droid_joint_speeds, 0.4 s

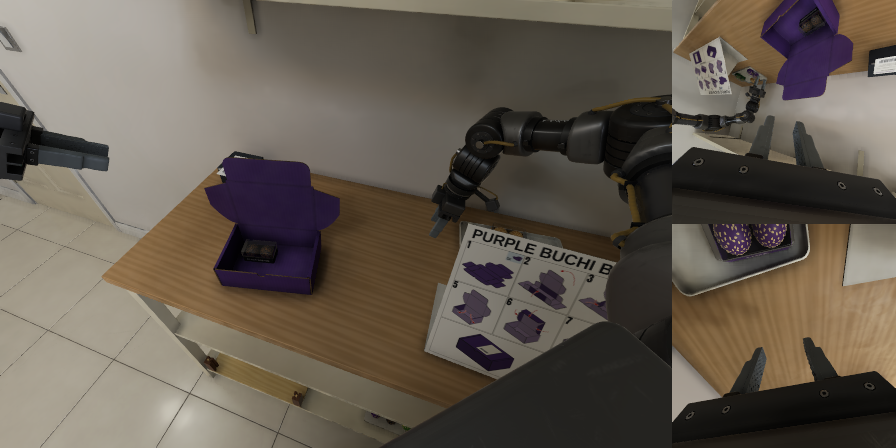R joints 93 61 -116 81 -59 13 64, 525 -503 90, 9 17 -98, -74 67 5, 53. L joints 96 40 -75 82 -58 36 66, 619 138 420, 8 -84 -53, 100 9 0, 28. Torso joints 835. Base. Head -24 46. Camera 124 -33 672, 64 -28 -72, -40 -91 0

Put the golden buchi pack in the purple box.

[0.01, 0.25, -0.06, -0.44, -0.06, 0.25, -0.58, 0.52, 0.00, 0.00, 0.00, 0.00, 0.00, 0.00, 0.00, 0.75, 0.000, 0.000, 0.000, 0.000, 0.00, 0.00]
